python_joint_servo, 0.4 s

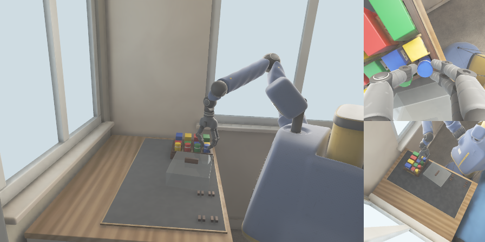R joints 143 36 -123 131 -64 32 -5, 553 -165 100, 0 0 -100, -100 -8 0, 28, tips 0 -27 176, 15 24 178, -15 24 178. Torso joints 390. Base. Camera -148 1041 672, 57 -77 -30, -79 -61 4
arm.servo_j([2.505, 0.632, -2.148, 2.288, -1.124, 0.565, -0.081])
arm.gripper.move(0.028)
arm.move_thumb(0.000, -0.027, 0.176)
arm.move_index(0.015, 0.024, 0.178)
arm.move_middle(-0.015, 0.024, 0.178)
torso.move(0.390)
base.move(0.000, 0.000, 0.000)

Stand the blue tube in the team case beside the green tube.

arm.servo_j([2.504, 0.632, -2.147, 2.289, -1.123, 0.565, -0.079])
arm.gripper.move(0.035)
arm.move_thumb(0.000, -0.030, 0.176)
arm.move_index(0.015, 0.028, 0.178)
arm.move_middle(-0.015, 0.029, 0.178)
